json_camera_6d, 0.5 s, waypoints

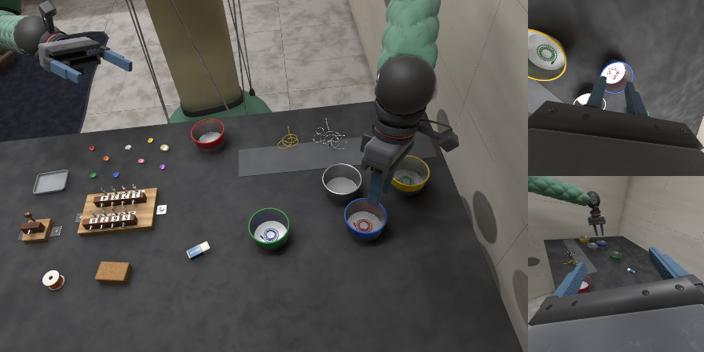R -319 -208 823, 82 44 -36, -54 39 -75, 110. L 208 29 753, -2 79 61, -60 48 -64, 34. Camera 1512, -11 -61 -78
{"right": {"position": [-0.319, -0.208, 0.823], "rotation": [0.188, -0.812, -0.552, -0.536, 0.386, -0.751], "gripper": 0.110}, "left": {"position": [0.208, 0.029, 0.753], "rotation": [0.800, 0.375, -0.469, -0.600, 0.478, -0.642], "gripper": 0.034}}

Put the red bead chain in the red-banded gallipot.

{"right": {"position": [-0.320, -0.208, 0.823], "rotation": [0.188, -0.813, -0.551, -0.536, 0.385, -0.751], "gripper": 0.110}, "left": {"position": [0.191, 0.058, 0.776], "rotation": [0.923, 0.229, -0.309, -0.368, 0.757, -0.540], "gripper": 0.034}}
